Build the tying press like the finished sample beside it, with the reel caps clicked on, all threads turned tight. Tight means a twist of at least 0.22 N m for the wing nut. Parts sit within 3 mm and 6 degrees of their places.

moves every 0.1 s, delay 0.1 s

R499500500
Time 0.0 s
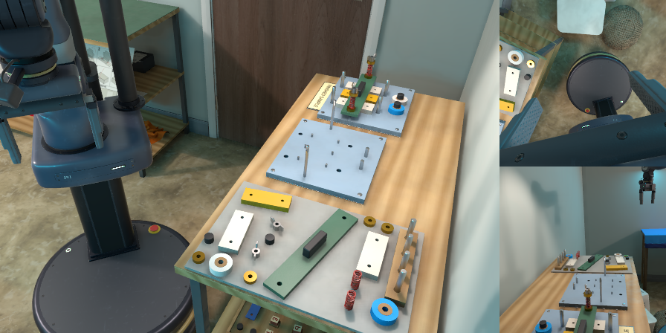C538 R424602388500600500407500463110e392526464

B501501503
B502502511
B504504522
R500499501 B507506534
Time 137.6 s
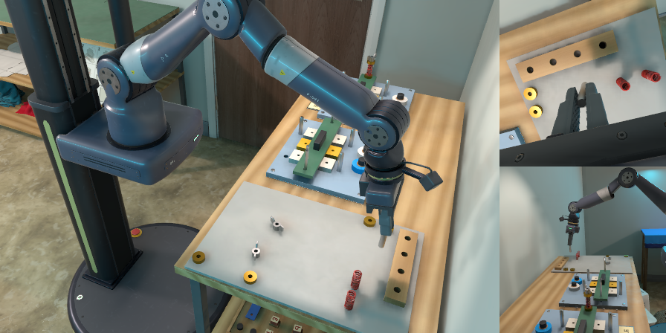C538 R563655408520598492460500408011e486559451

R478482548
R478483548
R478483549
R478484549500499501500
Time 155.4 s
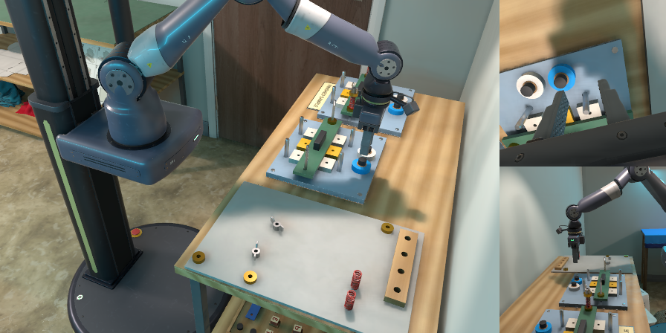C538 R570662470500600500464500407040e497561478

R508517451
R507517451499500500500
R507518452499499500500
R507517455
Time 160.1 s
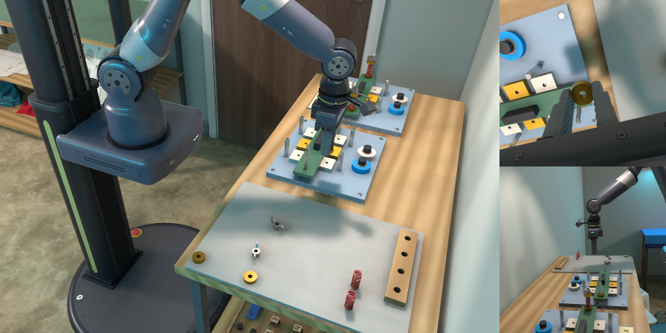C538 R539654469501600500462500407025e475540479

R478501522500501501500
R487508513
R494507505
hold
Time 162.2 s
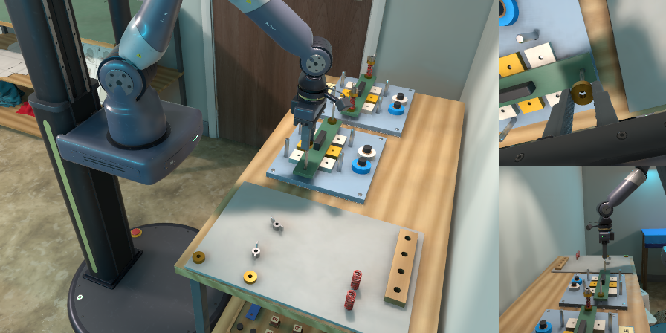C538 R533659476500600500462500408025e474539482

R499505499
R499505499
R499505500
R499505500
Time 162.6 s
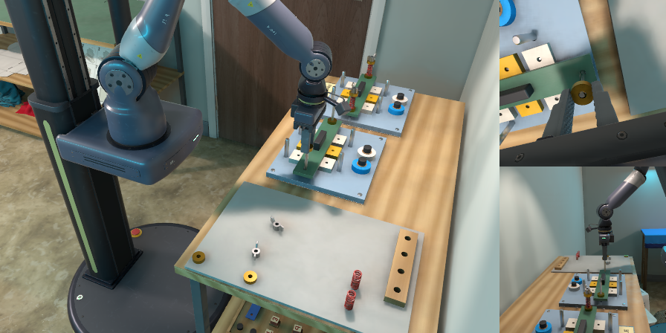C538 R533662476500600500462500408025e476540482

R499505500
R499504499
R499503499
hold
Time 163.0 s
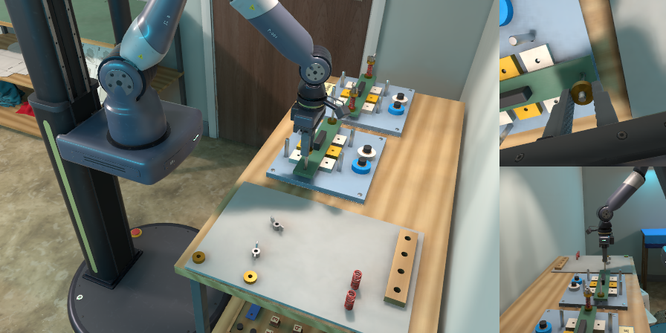C538 R533664476500600500462500408025e477541482

hold
R499499500
hold
R499506500
R499516500
R500525500
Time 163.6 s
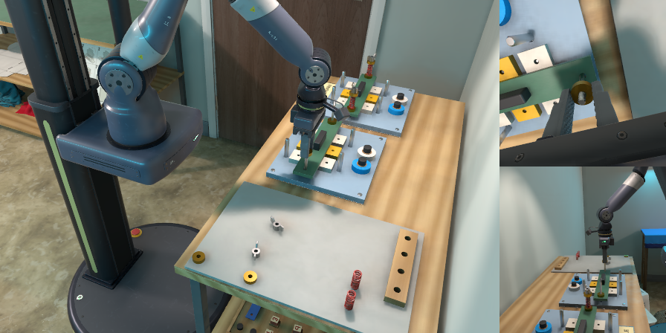C538 R532667476500600500462500408025e479543482

R500529500
R499524500
R499514499
R499506499
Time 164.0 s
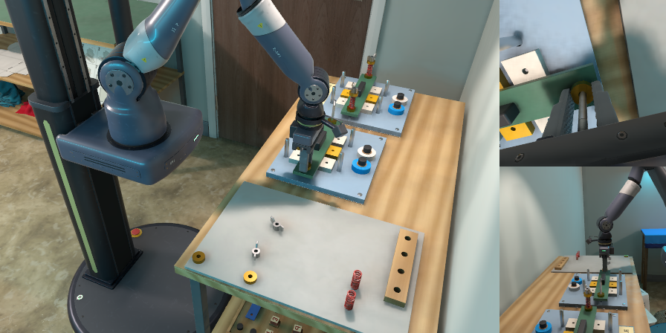C538 R533677476500600500462500408025e485548481

hold
R499501500
hold
R499499500
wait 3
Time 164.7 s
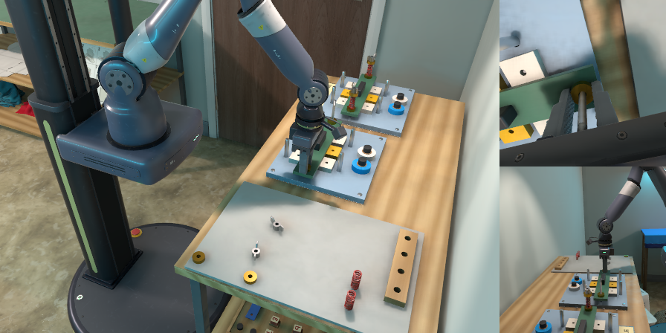C538 R533678476500600500462500408025e486548481

R499499499500500500511
hold
hold
R500500500
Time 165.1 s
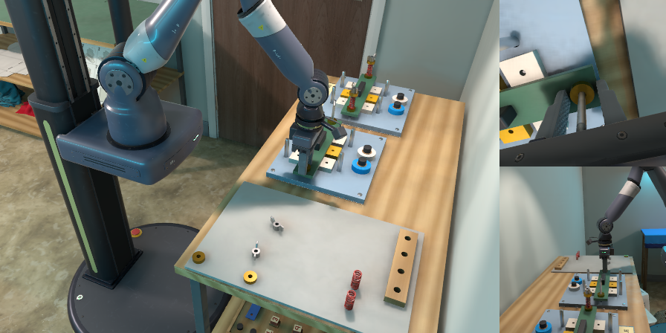C538 R533678476500600500462500408036e486548481

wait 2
R499498500
R499491500
R498481500
R498470500
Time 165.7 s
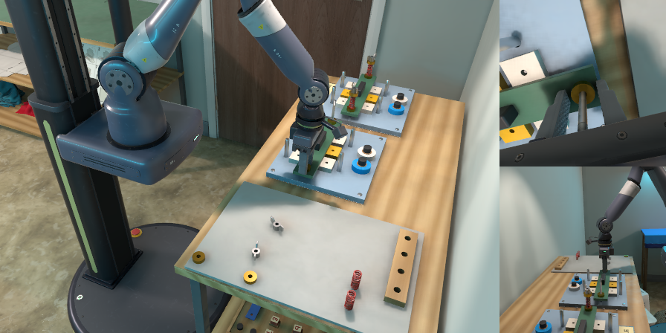C538 R533675476500600500462500408036e483546481

R499463500
R499460499
R499460497
R502465485
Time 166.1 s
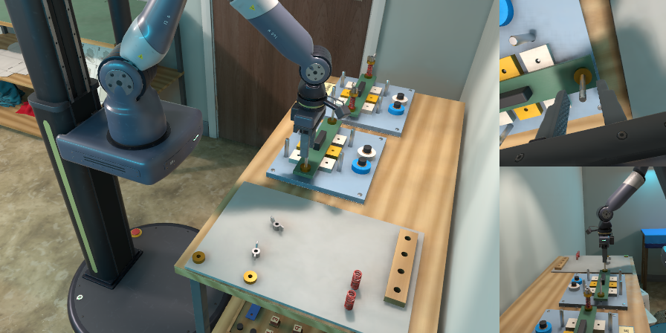C538 R533659476500600500462500408036e473538482

R506473470
R508486456
R509499450
R510506447
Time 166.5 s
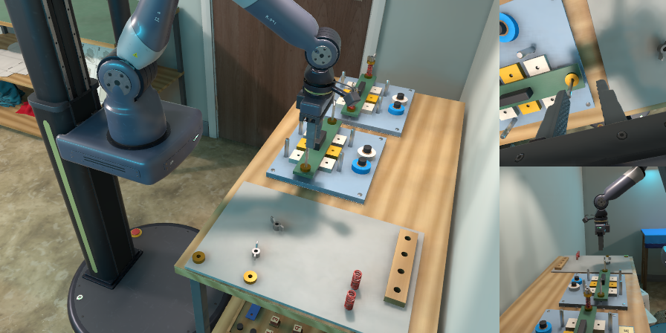C538 R536650462500600500462500408036e472539475

R510510448500499500500
R510512449
R510514448500500500493
R510514450499500500500
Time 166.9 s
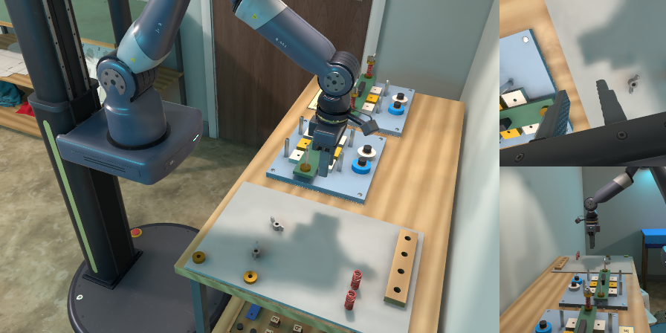C538 R541655440500600501462501407034e479546464

R510514449
R510514449
R510515448
R510515449
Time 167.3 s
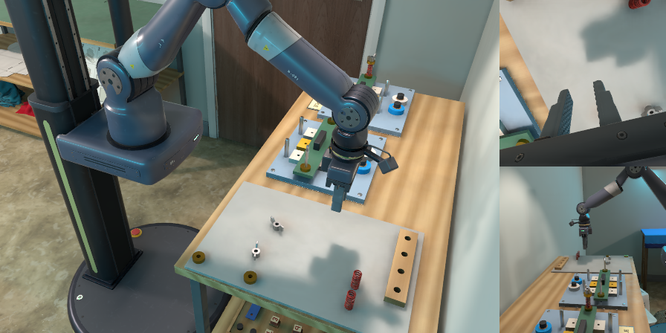C538 R546661418500600500462500407029e485558451

R509515451
R508514457500499500500
R507514463
R505512474
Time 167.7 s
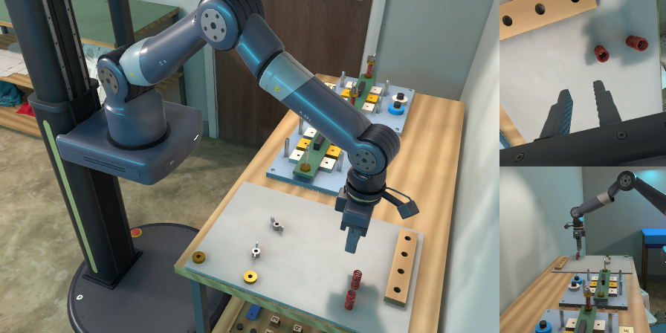C538 R551668398499600501463500407029e490572440

R503510482
R501505492
hold
hold
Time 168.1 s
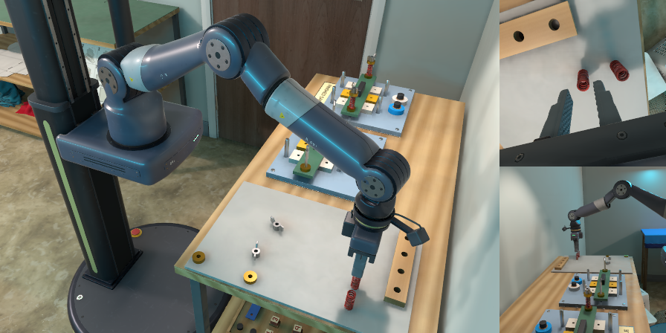C538 R553672391499600501463500407029e491578437

hold
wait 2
R500499501
hold
hold
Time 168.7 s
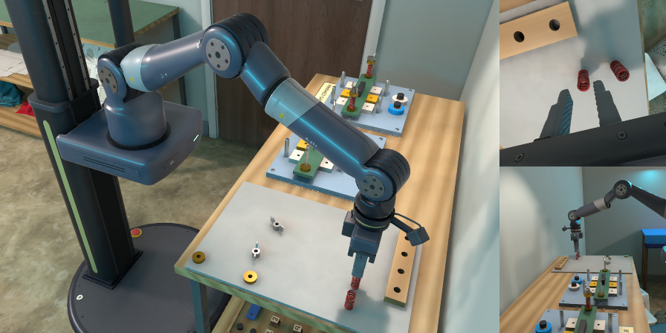C538 R553672392500600500463500407029e491578438

hold
R499509500
R499519500499501499500
R499523500
R499519500
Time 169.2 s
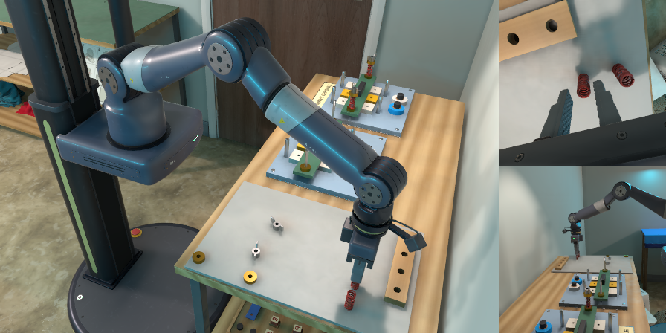C538 R553679391500600500462500407029e492580437

R499511500
hold
hold
R499499500500500500471
hold
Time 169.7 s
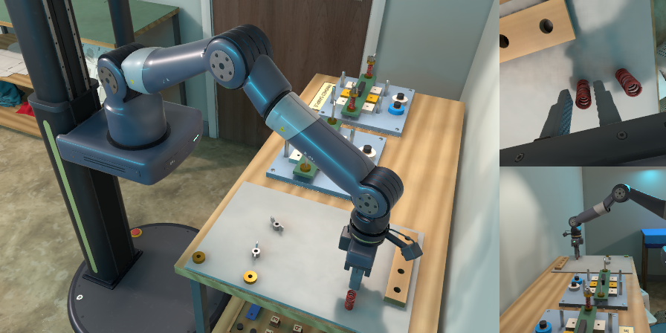C538 R553682391500600499463500407029e493582436

hold
hold
hold
hold
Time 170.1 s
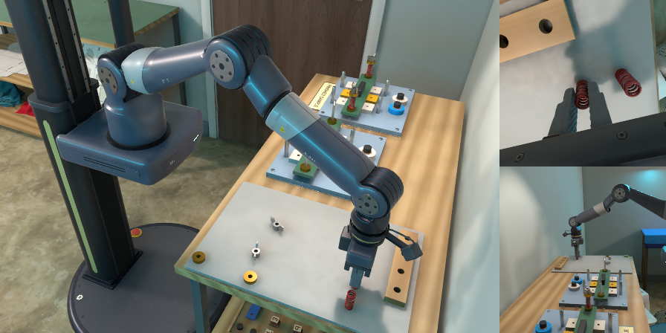C538 R553682391500600499463500407016e493582436

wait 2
R499493501
R499486501
R499477501
R499471503
R500466514
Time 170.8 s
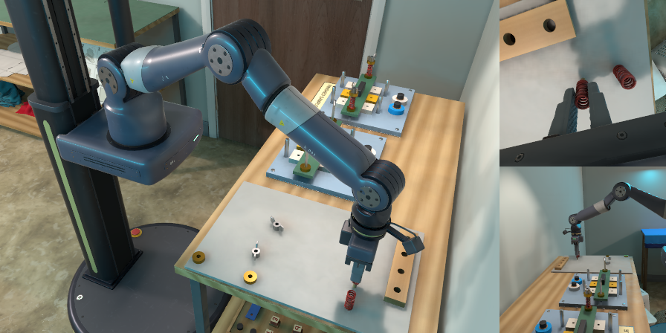C538 R553675391500600499462500407016e491577438

R501468528
R501474541
R501481548
R502486551
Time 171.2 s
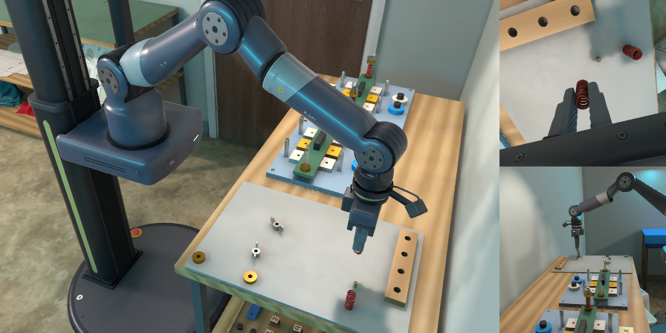C538 R553663405500600499462499407016e488564448

R502489552
R502490553501500500500
R502491553
R501492552
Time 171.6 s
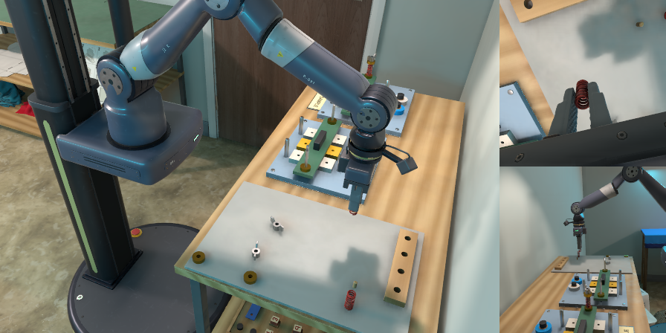C538 R554658428500600499463500407016e487555460

R501493552
R502493553
R502494552
R502495552
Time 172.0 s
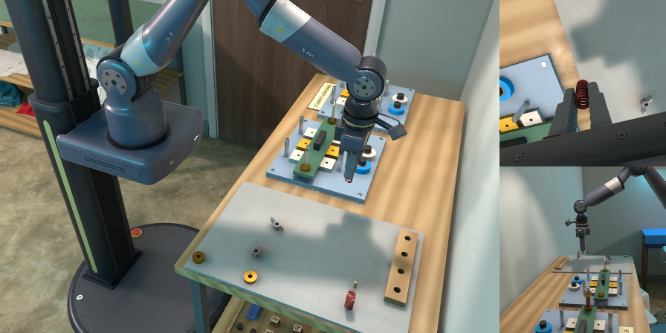C538 R554655450500600499463500407016e485549471

R502495553
R501495553
R501494551
R501494553
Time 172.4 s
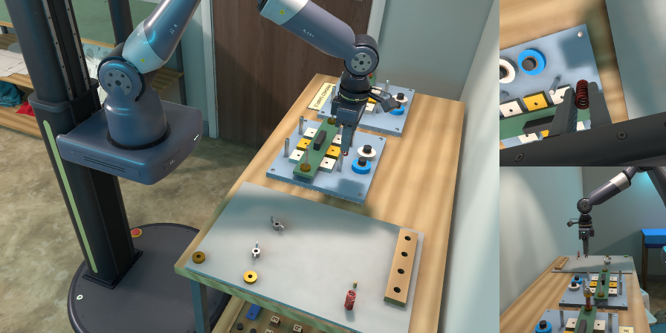C538 R555653473500600499463500407016e484547482

R502495552
R502496553
R502496553
R501496553
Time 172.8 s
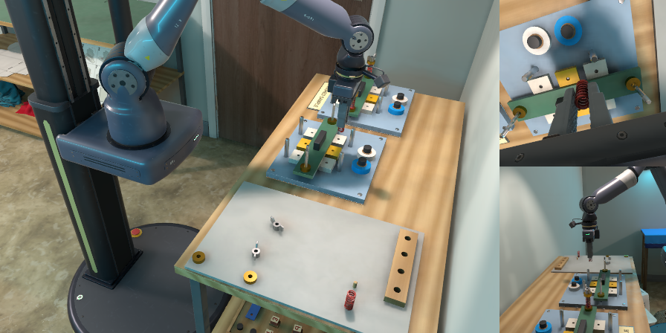C538 R555652496500600499462499407016e484546493

R501496552
R501496547
R502497544
R501498540
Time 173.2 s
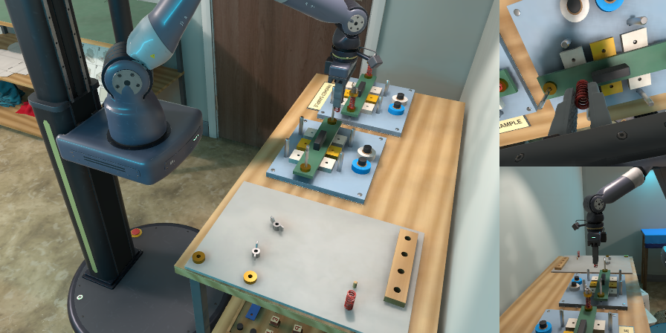C538 R556650518500600499463499407016e484548502

R501499538
R501501530
R500502520
R499502509501501500500
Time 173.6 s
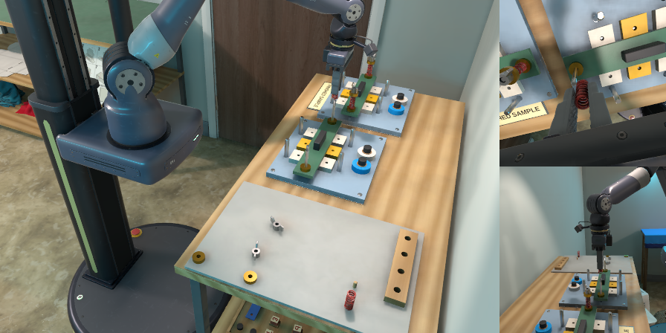C538 R556651533500600499463499407016e485551509

hold
hold
hold
hold
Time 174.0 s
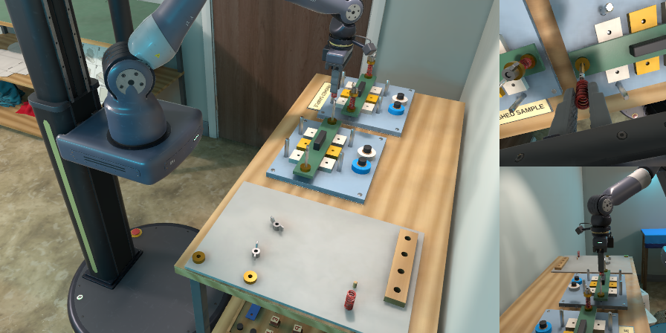C538 R556651534500600500462500408016e486551509

hold
hold
R499499499
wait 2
R500500499
R501502498499500500500
R501504498
R501504499
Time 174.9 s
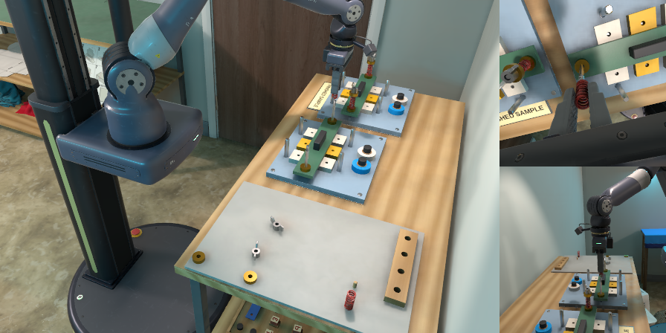C538 R557652534500600499462499408016e486552509

R501504499
R500505499
R499505499
R499505499
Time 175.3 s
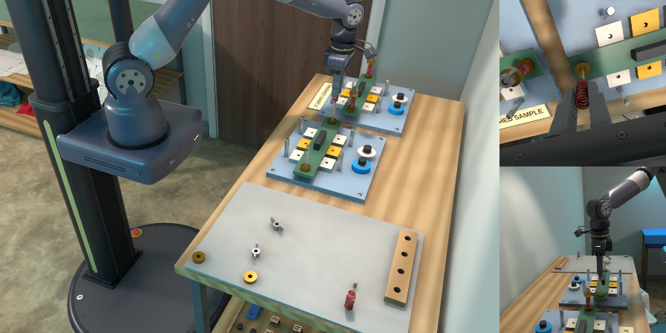C538 R557655533500600499462499408016e487553509

R499505499
R499505500
R499505500
R499505500
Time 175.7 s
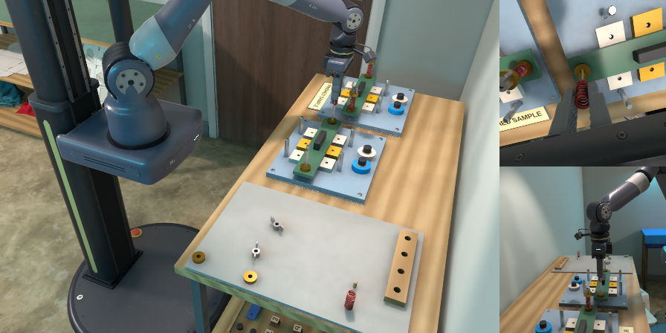C538 R557657533500600499462499408016e488554510

R499505499
R499504499
hold
hold
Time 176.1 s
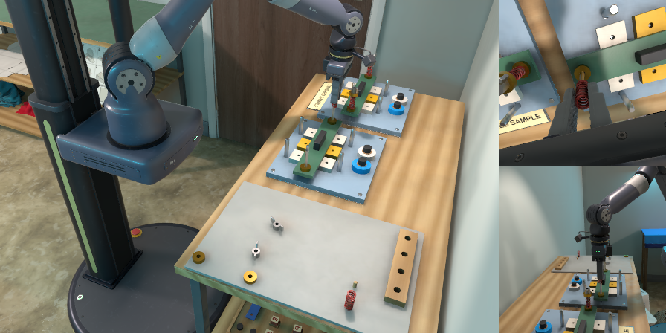C538 R557659533500600499462499408016e489555510

hold
R499507500
R499515500
R499522499
R499523499
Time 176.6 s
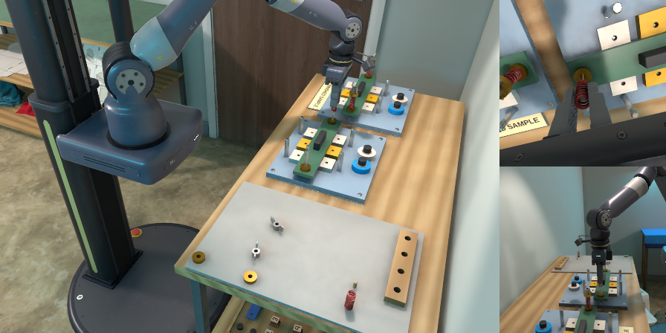C538 R557665533500600499462499408016e491558511

R499519499
R499510499
R499504499
hold
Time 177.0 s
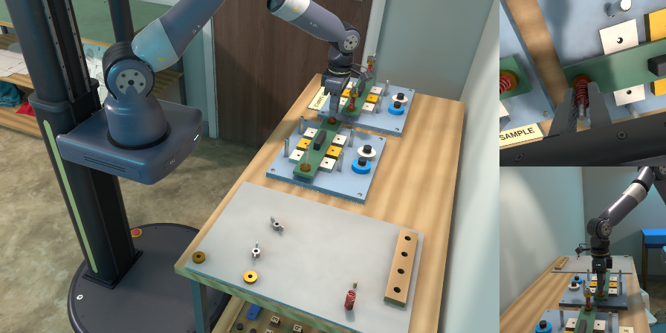C538 R557671533500600499462499408016e493560511

hold
R499499500
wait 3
R499499499500500500510
R499499499500500500509
hold
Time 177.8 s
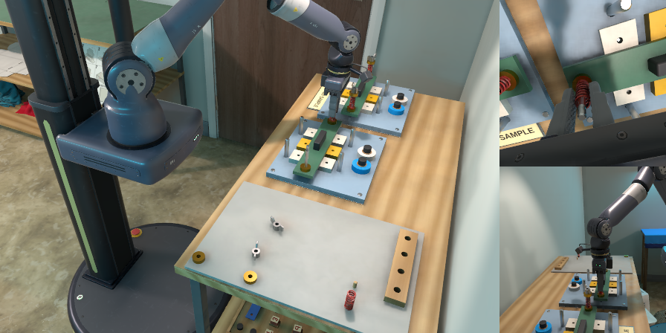C538 R557671533500600499462499408025e493560511

hold
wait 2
R499489500
R499477499
R499465499
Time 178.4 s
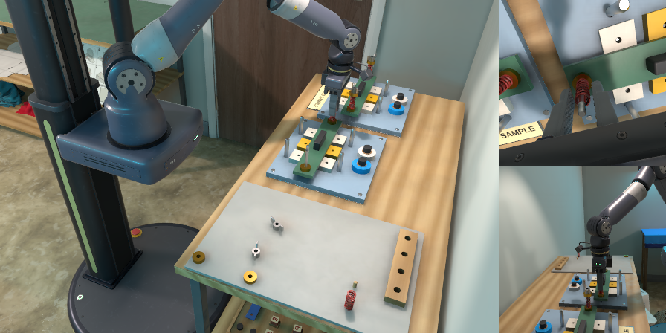C538 R557666533500600499462499408025e491558511

R498460497
R497459486
R497465473
R496477459
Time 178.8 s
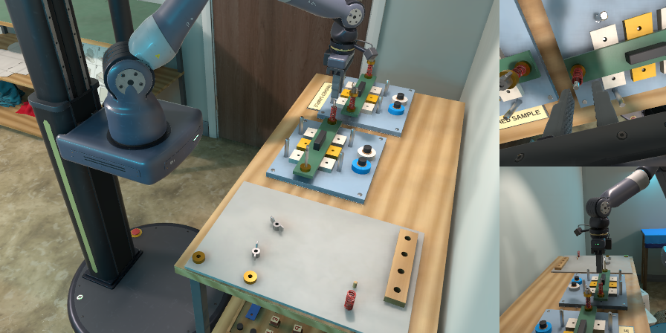C538 R557650527500600499462499408025e485550506

R495488451
R494495447500499500500
R494499446
R495503446
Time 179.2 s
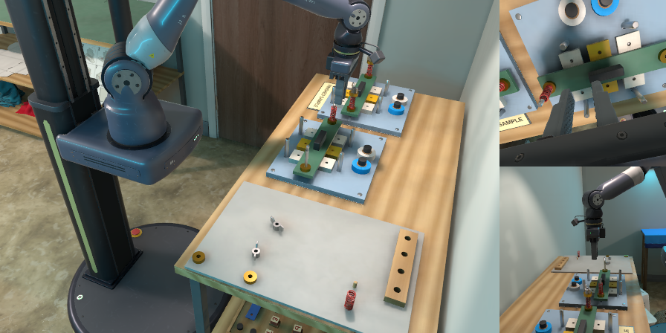C538 R555647505500600499463500407025e482545495

R495504446
R494506445
R495507446
R495508447
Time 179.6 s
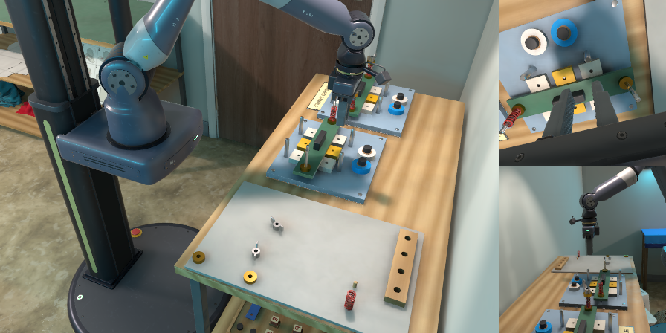C538 R554650482500600500463500407025e482545485

R494508447
R494509446
R495509446500499500504
R495509448
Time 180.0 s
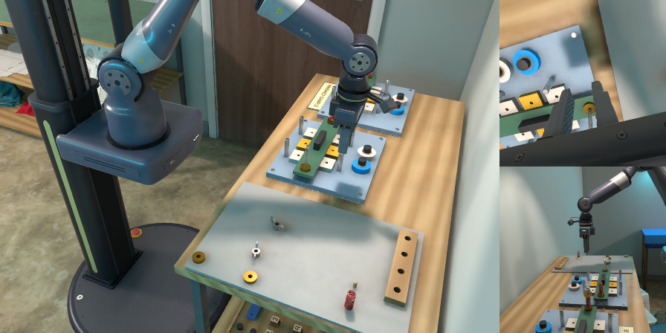C538 R553654459500600500463500407029e484547474

R495509447
R495509447
R495509447
R494510447
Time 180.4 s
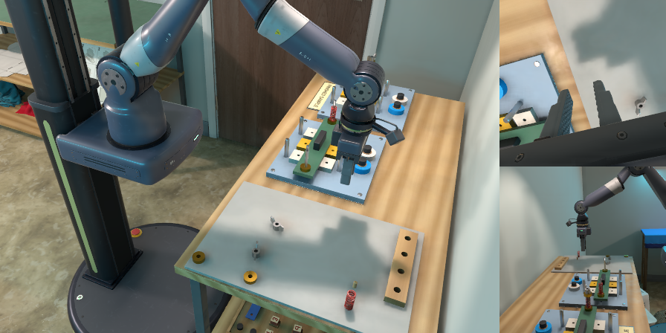C538 R552658436500600500464500407029e486552462

R494510448
R494510448
R495510447
R495510448
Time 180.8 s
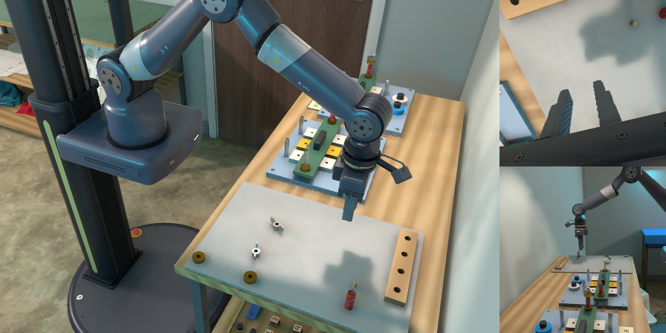C538 R550663413500600500463500407029e487561450

R495510449
R495510453
R496509458
R496509460
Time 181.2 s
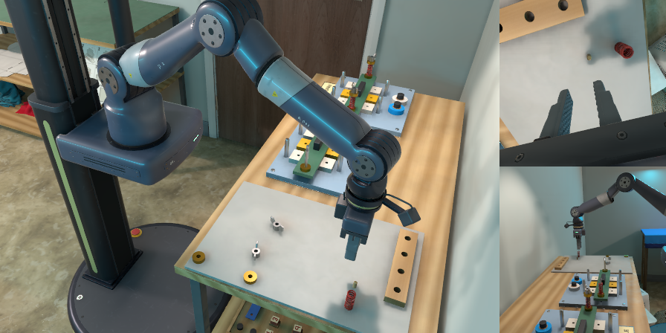C538 R549667392500600500463500407029e488572439

R496509464500499500500
R497509472
R498508481
R499504491
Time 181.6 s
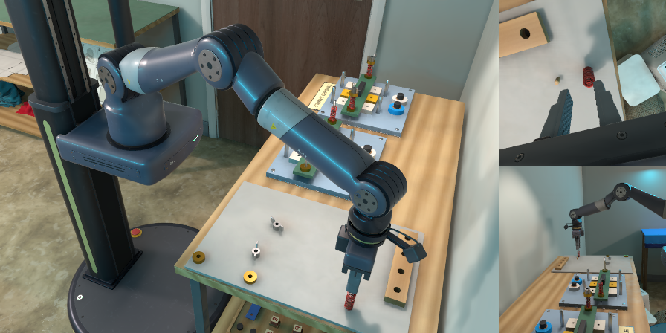C538 R548672380500600501464500407029e489582431

hold
hold
R499499501
hold
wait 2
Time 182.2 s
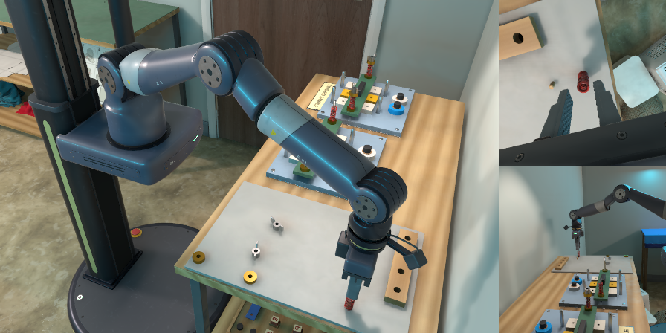C538 R548672379500600500464500407029e489583431

R500499501
hold
R499499501
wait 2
R498509501
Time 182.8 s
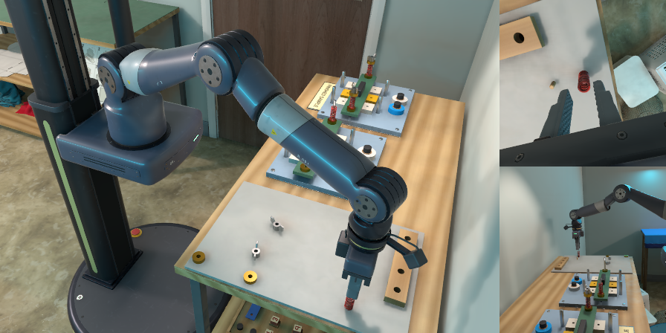C538 R548672379500600500464500407029e489582431

R497519501499501499500
R497523500
R498519500
R499511500
